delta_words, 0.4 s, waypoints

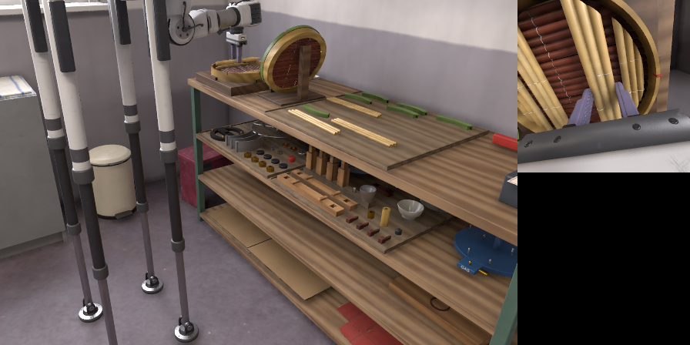R -100 439 2121, 0 100 0, -57 0 82, 38. Base. Camera 1365, 1 44 90, 100 -2 0

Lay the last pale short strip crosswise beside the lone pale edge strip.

R left 1 down 28 away 1 tipaway 0 close 9
